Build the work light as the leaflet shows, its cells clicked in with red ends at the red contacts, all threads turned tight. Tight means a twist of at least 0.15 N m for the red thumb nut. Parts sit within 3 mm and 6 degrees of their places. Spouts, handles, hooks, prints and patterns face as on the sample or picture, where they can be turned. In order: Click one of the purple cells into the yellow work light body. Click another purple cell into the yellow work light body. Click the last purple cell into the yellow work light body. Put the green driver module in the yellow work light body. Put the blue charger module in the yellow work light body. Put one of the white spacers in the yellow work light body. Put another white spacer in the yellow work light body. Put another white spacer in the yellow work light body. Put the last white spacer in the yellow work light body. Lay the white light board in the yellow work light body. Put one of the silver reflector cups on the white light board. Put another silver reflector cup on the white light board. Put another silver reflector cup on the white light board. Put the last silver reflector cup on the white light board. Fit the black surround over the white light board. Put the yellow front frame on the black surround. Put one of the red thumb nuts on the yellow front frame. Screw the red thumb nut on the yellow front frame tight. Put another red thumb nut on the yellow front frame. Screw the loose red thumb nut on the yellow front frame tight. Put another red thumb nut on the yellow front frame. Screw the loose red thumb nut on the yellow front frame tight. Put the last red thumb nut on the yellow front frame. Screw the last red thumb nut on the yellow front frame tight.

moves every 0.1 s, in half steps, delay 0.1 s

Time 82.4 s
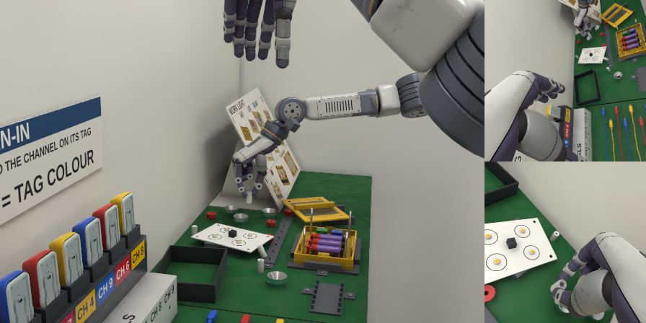C515 R507613600503599487402500478001t515535624i516559625m507544564r490542558l478542552e607555621 L509519447500600500523500403096t515512623i521394624m504394625r487393622l472396602e551518370

R607474462498454498500
R607474462498454498500
R609472462498452500500
R607472462500452500500
R607472462500452498500
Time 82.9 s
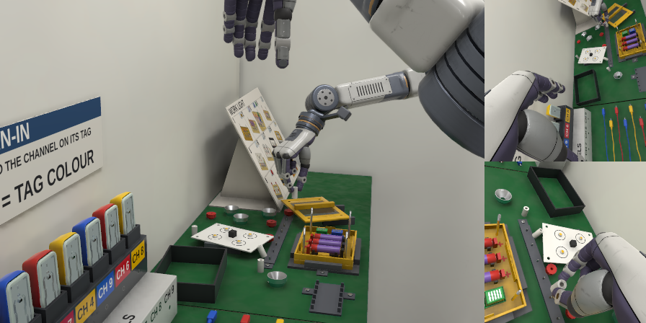C515 R534606590508599489419500441001t515535624i516559625m507544564r490542558l478542552e624544628 L509519447500600500523500403096t515512623i521394624m504394625r487393622l472396602e552518370

R605472462498454498500
R605476462498456498500
R595494466498466500500
R580516471500476500500
R548534483500486498500
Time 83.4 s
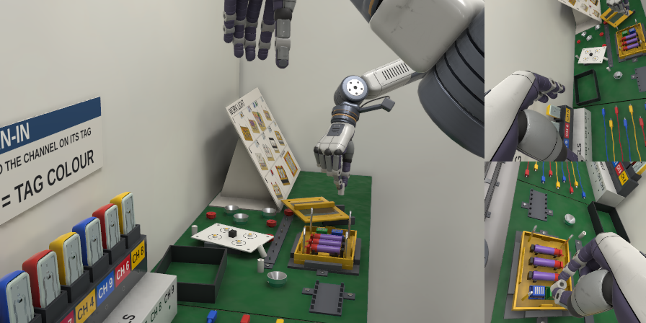C515 R559602582511599493444500417001t515535624i516559625m507544564r490542558l478542552e635526632 L509519447500600500523500403096t515512623i521394624m504394625r487393622l472396602e551518370

R517536495
R502526500
hold
R500502500
hold
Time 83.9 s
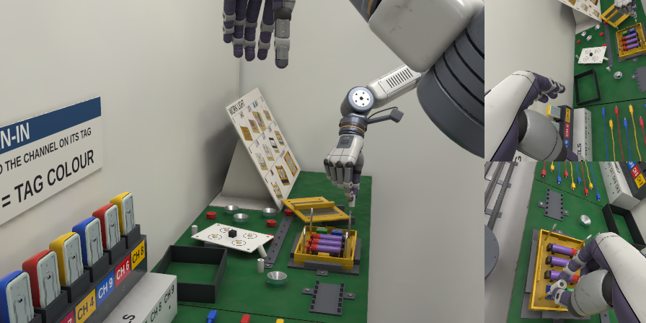C515 R563608580512599493447501415001t515535624i516559625m507544564r490542558l478542552e636526632 L509519447500600500523500403096t515512623i521394624m504394625r487393622l472396602e551518370

hold
R498510500
R496522501
R498528500
R498530500
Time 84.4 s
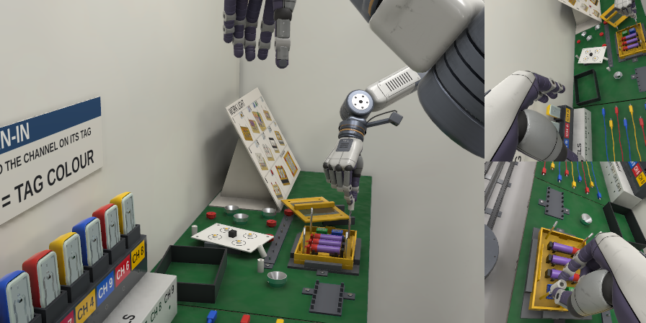C515 R563611580512599493447501415001t515535624i516559625m507544564r490542558l478542552e636528632 L509519447500600500523500403096t515512623i521394624m504394625r487393622l472396602e551518370

R500540500
R500550500e493528495
R500558500e493534493
R498556500
R500546500
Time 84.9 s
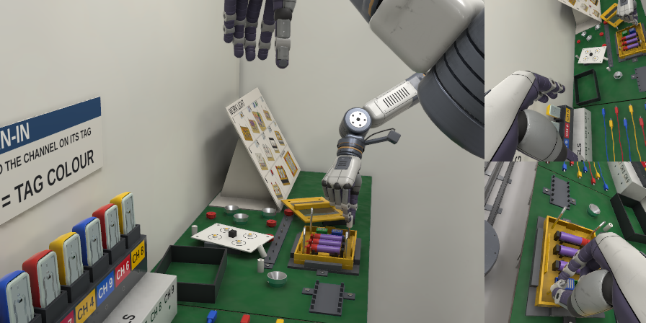C515 R563622580512599493447501415001t515535624i516559625m507544564r490542558l478542552e634535631 L509519447500600500523500403096t515512623i521394624m504394625r487393622l472396602e551518370

R500530500500500502500
R500516500
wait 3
Rt501504499i501497499
Rt500499500i500499500
Rt500498500i500502500
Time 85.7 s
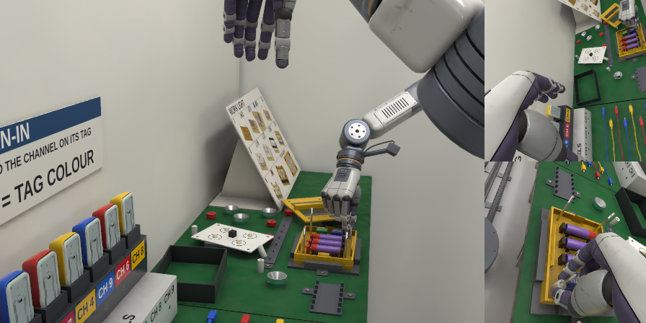C515 R563628580512599493447500415002t515535624i516559625m507544564r490542558l478542552e634540629 L509519447500600500523500403096t515512623i521394624m504394625r487393622l472396602e551518370

Rt500496500i499504500
hold
Rt500497500m500500502r500500501l500499501
Rr500499504l500498503
Ri500501500m499499507l500499503
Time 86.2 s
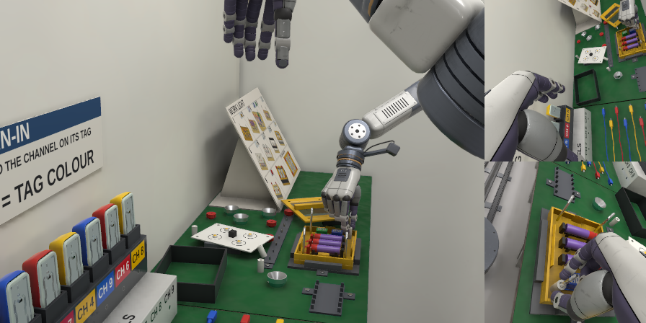C515 R563628580512599493447500415008t515530624i515563625m507544565r490542558l478541553e634540629 L509519447500600500523500403096t515512623i521394624m504394625r487393622l472396602e551518370

Rl501498503
Rm500501504r500500502l501498503
Rm500500502r500500502l501499503
Rm500500502r500500502
Rm500500502r500500502
R500498500t500498500i500501500m500501502r500500502l500500501
R500478500r500500502
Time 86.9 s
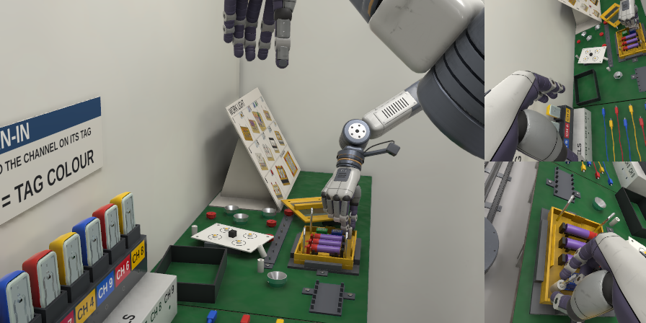C515 R563628580512599493447500415009t515530624i515564625m506543573r490541564l479538558e634540629 L509519447500600500523500403096t515512623i521394624m504394625r487393622l472396602e551518370

R500454498l500501501
R493426493
R481414485
R453430466
R427460446
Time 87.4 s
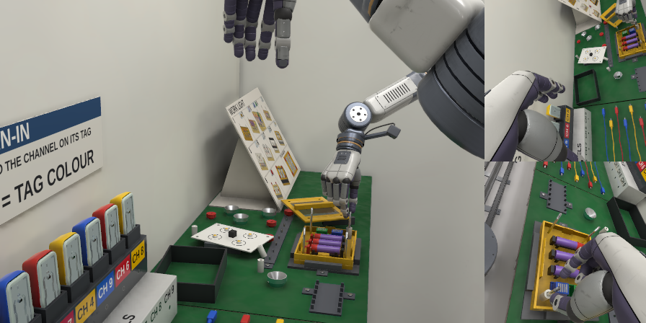C515 R561615579511599493447500415012t515528624i515565625m506544574r490541566l478539559e634533631 L509519447500600500523500403096t515512623i521394624m504394625r487393622l472396602e551518370

R410484431
R406496430
R403500428
R405500428
R405500426
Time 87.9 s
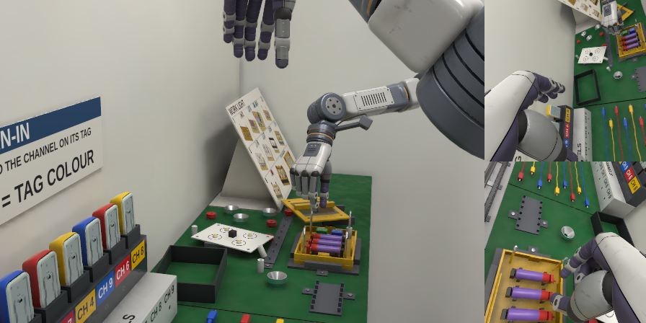C515 R540610564512599493447500415012t515528624i515565625m506544574r490541566l478539559e618553624 L509519447500600500523500403096t515512623i521394624m504394625r487393622l472396602e551518370

R407500428
R408502430
R410508431
R429534444
R453558464
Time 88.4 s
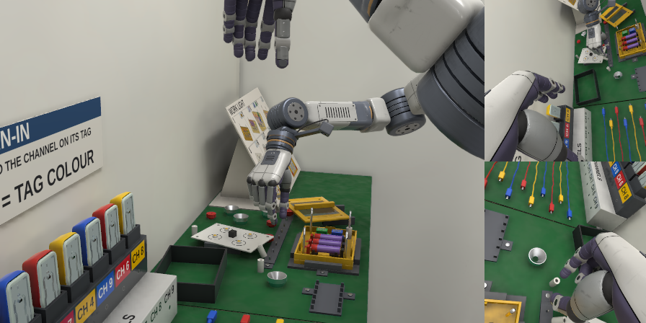C515 R517610545512599493447500415012t515528624i515565625m506544574r490541566l478539559e593565609 L509519447500600500523500403096t515512623i521394624m504394625r487393622l472396602e551518370

R479562484
R493550495
R500528500e504504497
hold
hold
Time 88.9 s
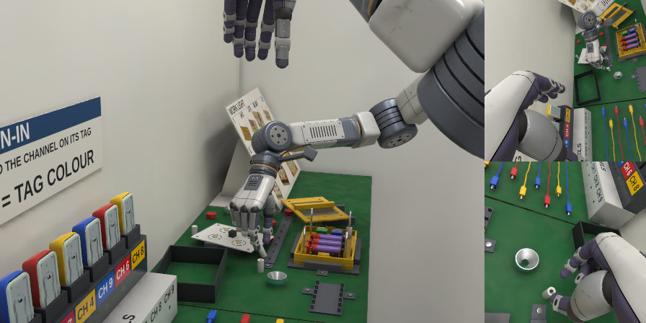C515 R510622540512599493447500415012t515528624i515565625m506544574r490541566l478539559e588570601 L509519447500600500523500403096t515512623i521394624m504394625r487393622l472396602e551518370

hold
hold
R500512502498500500500
R500526502
R500534500
R500534500
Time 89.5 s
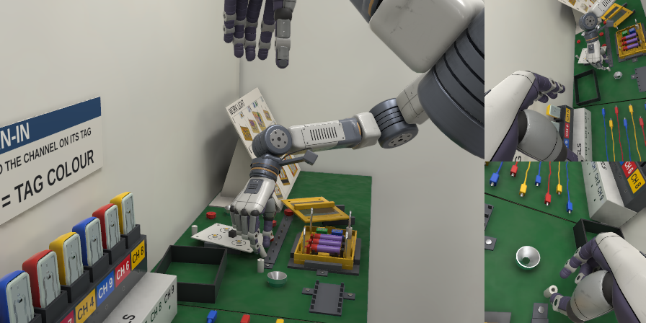C515 R510624541512599492447499415012t515528624i515565625m506544574r490541566l478539559e588570601 L509519447500600500523500403096t515512623i521394624m504394625r487393622l472396602e551518370

R500532500
R500526500
R500514500
hold
hold
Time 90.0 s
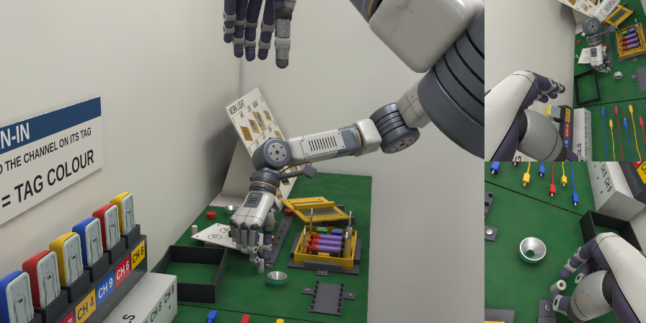C515 R510631540512599492447499415012t515528624i515565625m506544574r490541566l478539559e589572599 L509519447500600500523500403096t515512623i521394624m504394625r487393622l472396602e551518370

hold
Rt500505500i500496500
hold
Rt500505500i500496500
Rt500505500i500495500
Rt500504500
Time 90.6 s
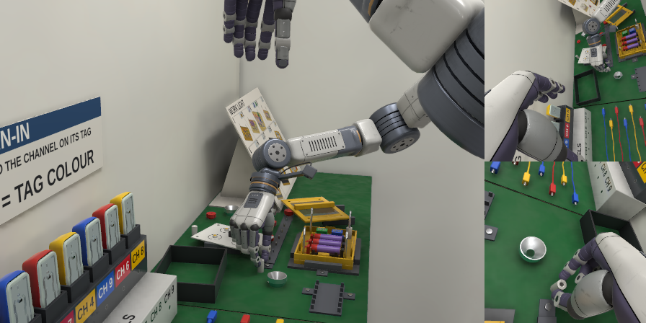C515 R510631541512599492447499415004t515533624i516561625m506544574r490541566l478539559e589572599 L509519447500600500523500403096t515512623i521394624m504394625r487393622l472396602e551518370

Rt500504500i501495500
Rt501503499i501497499
Rt501507497i501493497m500500497r500500497l501500498
hold
Rt501508498i501492498m500500497r500500497l501500497
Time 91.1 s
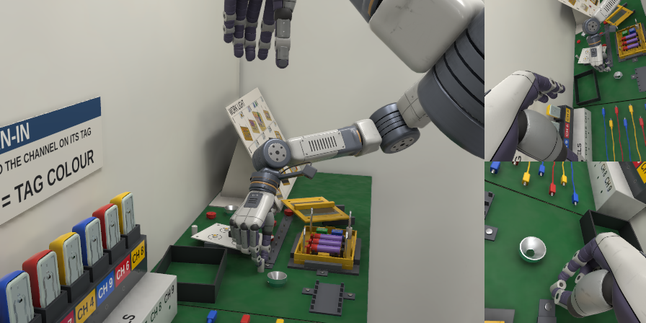C515 R510631541512599492447499415001t515535624i516559625m506544572r490541564l479539558e589572599 L509519447500600500523500403096t515512623i521394624m504394625r487393622l472396602e551518370

Rm500500497r500500497
Rm500500497l500500498
Rm500500497r500500497l500500498
R500496500
R500482500m500500497r500501497l500501498
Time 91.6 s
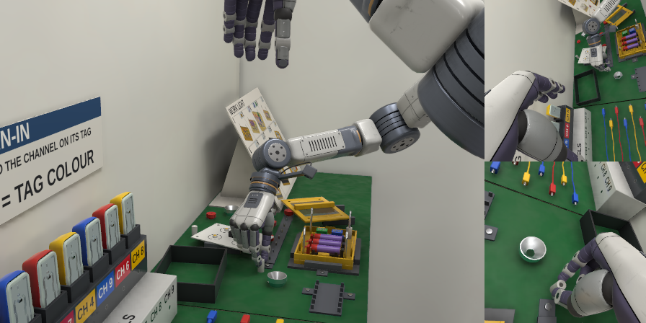C515 R510631541512599492447499415001t515535624i516558626m507544568r490540560l479539555e589572599 L509519447500600500523500403096t515512623i521394624m504394625r487393622l472396602e551518370

R502462502
R517440503
R535428504
R563436509
R586452513
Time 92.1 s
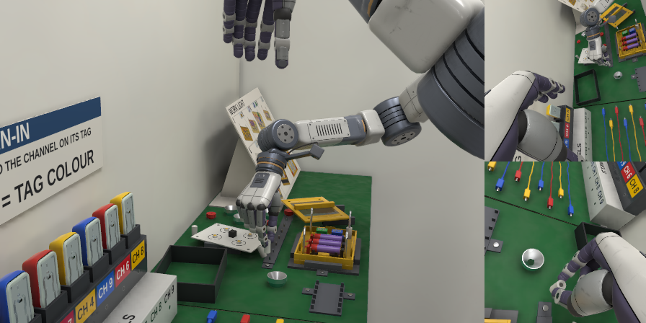C515 R515619541511599492447499415001t515535624i516558626m507544566r490541558l478540553e591569604 L509519447500600500523500403096t515512623i521394624m504394625r487393622l472396602e551518370

R600464514500500498500m500500499r500501499l500501499
R602468514
R602468514
R600468514
R594472513
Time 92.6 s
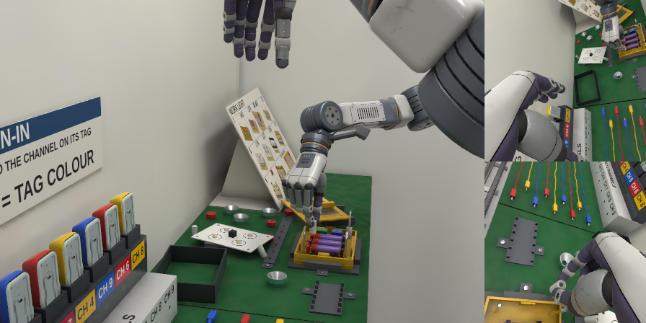C515 R539609545511599493447500415001t515535624i516558626m507544565r490542557l478541552e609562617 L509519447500600500523500403096t515512623i521394624m504394625r487393622l472396602e551518370

R584480513
R558494508
R533508504
R513512502
hold
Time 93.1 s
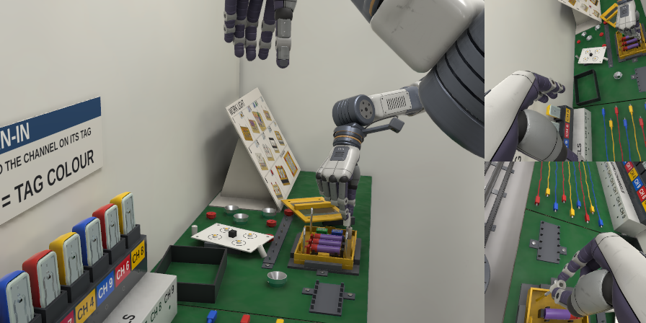C515 R555607547512599492447500415001t515535624i516558626m507544565r490542557l478541552e622553624 L509519447500600500523500403096t515512623i521394624m504394625r487393622l472396602e551518370

hold
hold
R500510500
R500522500
R500528500
R500530500
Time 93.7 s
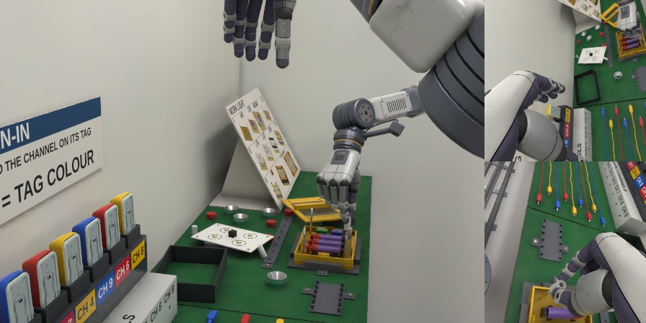C515 R555610547512599492447500415001t515535624i516558626m507544565r490542557l478541552e623554624 L509519447500600500523500403096t515512623i521394624m504394625r487393622l472396602e551518370

R500538500
R500550500
R500558500
R500558500
R500546500
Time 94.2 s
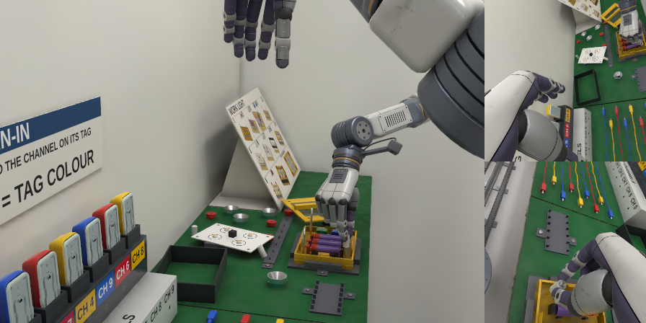C515 R555621547512599492447500415001t515535624i516558626m507544565r490542557l478541552e623558622 L509519447500600500523500403096t515512623i521394624m504394625r487393622l472396602e551518370

R500532500
hold
R500506500
hold
hold
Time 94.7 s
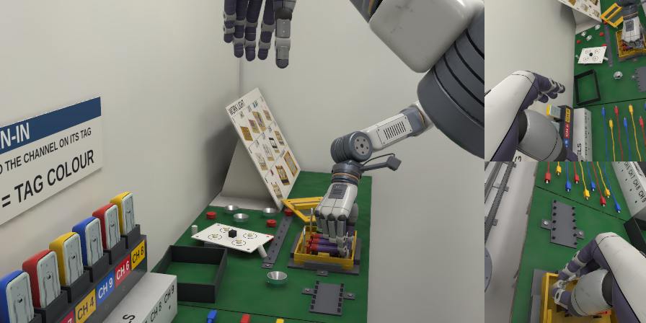C515 R555628547512599492447500415001t515535624i516558626m507544565r490542557l478541552e624561620 L509519447500600500523500403096t515512623i521394624m504394625r487393622l472396602e551518370

hold
Rt500504499i500496499
Rt500501500i500499500
Rt500498500i500502500
Rt500496500i500504500
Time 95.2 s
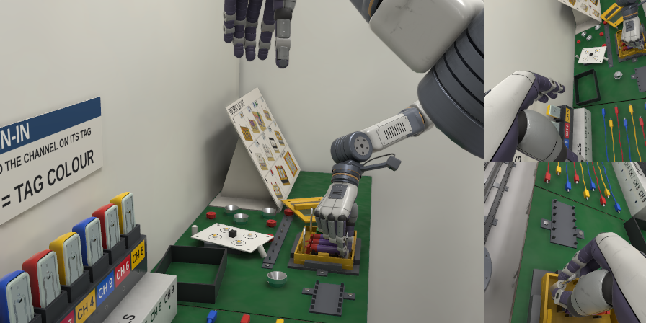C515 R555628547512599492447500415003t515534625i516559626m507544565r490542557l478541552e624561620 L509519447500600500523500403096t515512623i521394624m504394625r487393622l472396602e551518370

Rt500495500i499506500m500500502r500500502l500500502
Ri499505500m500501504l500499504
Ri499502500m500500504r500498506
Rm500500504l501498503
Rr500499505l501499503
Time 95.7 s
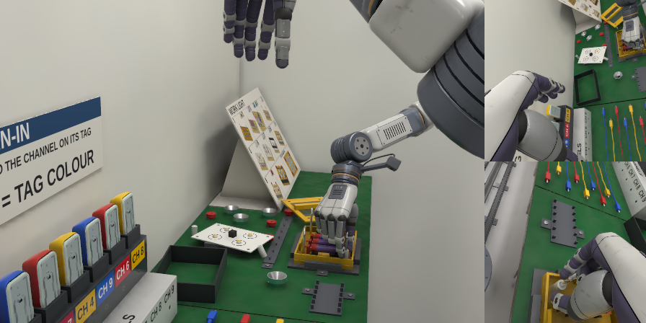C515 R555628547512599492447500415011t515529625i515565626m507544569r490541562l478540556e624561620 L509519447500600500523500403096t515512623i521394624m504394625r487393622l472396602e551518370

Rr500500502l501499503
Rm499500502r500500502
hold
Rt500501500m500500502
Rm500500502
hold
R500496500t500498500i500501500
R500480500
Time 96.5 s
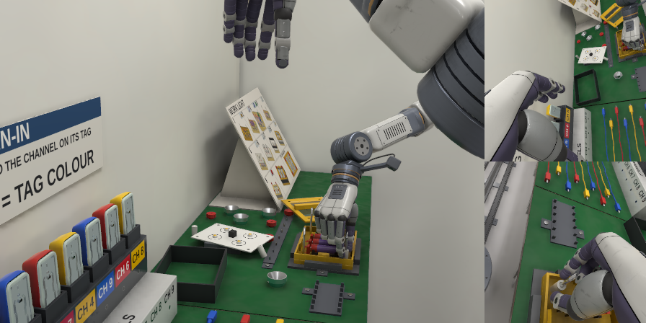C515 R555628547512599492447500415010t515530625i515565626m506544573r490540566l479539559e624561620 L509519447500600500523500403096t515512623i521394624m504394625r487393622l472396602e551518370

R500458500m500499501
R496434501
R486418503502500500500
R457428510508498499500
R426450516512496498500
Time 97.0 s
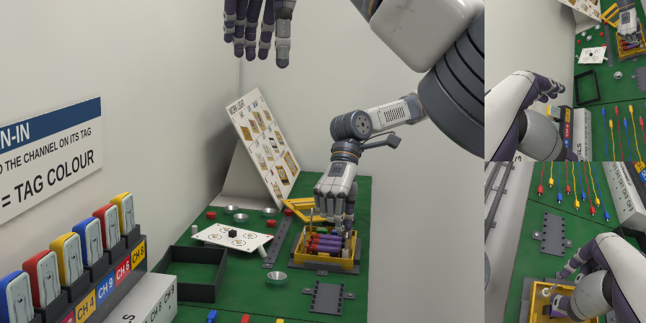C515 R553614548512599494447501415012t515528625i515565626m506543575r490540566l479539559e622556622 L509519447500600500523500403096t515512623i521394624m504394625r487393622l472396602e551518370

R402476522512494500500e417516479
R395490524514494499500
R393498526514494499500
R395500524514496499500
R396506523514496499500
